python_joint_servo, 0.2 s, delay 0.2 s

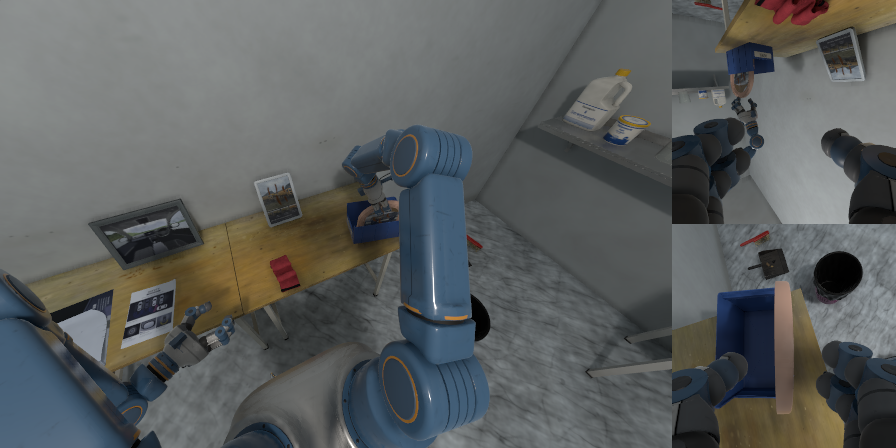R joints 13 42 -4 83 -58 57 -140, 528 -441 273, -3 -50 -86, -94 31 -15, 58, tips 0 -41 116, 16 39 118, -15 39 117. L joints 13 54 -35 133 -87 -92 -103, 366 168 233, 56 -81 -17, 82 57 0, 60, tips 0 42 116, 15 -40 117, -15 -40 117. Torso joints 206. Camera 51 -33 838, 59 -28 -76, -43 -90 0
right.servo_j([0.225, 0.739, -0.070, 1.448, -1.015, 1.003, -2.443])
right.gripper.move(0.058)
right.move_thumb(0.000, -0.041, 0.116)
right.move_index(0.016, 0.039, 0.118)
right.move_middle(-0.015, 0.039, 0.117)
left.servo_j([0.220, 0.945, -0.618, 2.329, -1.513, -1.607, -1.794])
left.gripper.move(0.060)
left.move_thumb(0.000, 0.042, 0.116)
left.move_index(0.015, -0.040, 0.117)
left.move_middle(-0.015, -0.040, 0.117)
torso.move(0.206)

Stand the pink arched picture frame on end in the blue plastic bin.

right.servo_j([0.141, 0.551, -0.050, 1.605, -0.989, 1.099, -2.421])
right.gripper.move(0.060)
right.move_thumb(0.000, -0.042, 0.116)
right.move_index(0.016, 0.041, 0.118)
right.move_middle(-0.015, 0.040, 0.117)
left.move_middle(-0.015, -0.041, 0.117)
